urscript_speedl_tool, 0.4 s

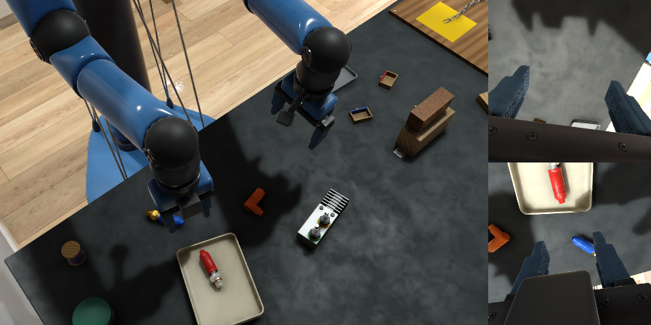R -100 774 396, 0 100 0, -88 0 -47, 57. L 106 759 592, -11 99 11, -69 -16 71, 94. Camera 1682, 0 83 55, 100 0 0

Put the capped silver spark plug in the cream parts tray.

speedl(in_tool([-0.057, 0.014, -0.043, 0.00, 0.01, 0.00]), a=5) # right
rq_move(1) # right
speedl(in_tool([0.000, 0.000, 0.000, 0.00, 0.00, 0.00]), a=5) # left
rq_move(0) # left
